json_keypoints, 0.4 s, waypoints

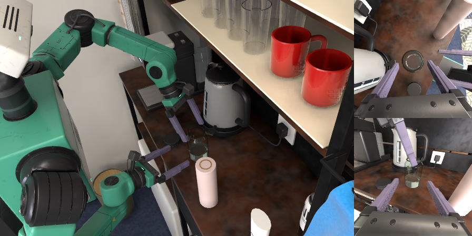R 372 55 75, 93 30 -21, 31 -95 0, 80. L 452 95 120, 21 -36 -91, -86 -51 1, 80. Camera 196 -606 864, 21 70 -68, 91 -39 -12
{"right": {"points": [260.3, 18.5, 99.8, 356.7, 102.1, 74.7, 387.3, 7.0, 74.5]}, "left": {"points": [427.2, 138.4, 229.0, 409.6, 69.8, 120.1, 495.1, 120.8, 119.6]}}

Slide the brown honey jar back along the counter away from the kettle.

{"right": {"points": [260.1, 18.5, 99.9, 356.4, 102.1, 74.8, 387.1, 7.1, 74.5]}, "left": {"points": [433.5, 127.1, 200.9, 416.1, 58.4, 92.1, 501.5, 109.5, 91.6]}}
